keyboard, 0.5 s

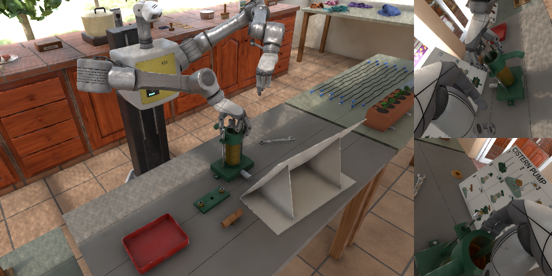R 84 584 880, 0 100 1, 97 1 -24, 64, tips 12 10 134, 26 89 136, 6 90 135, -11 44 64. L 209 501 1065, 0 100 0, 34 0 94, 11, tips 15 -31 134, 17 -70 136, 7 -47 80, -11 -44 71. Base. Camera 765, -2 57 82, 100 3 0

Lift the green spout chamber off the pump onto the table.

R> r26 w1 x15 thumb -1 0 -1 middle 1 0 -1 ring 0 1 -2 L> x1
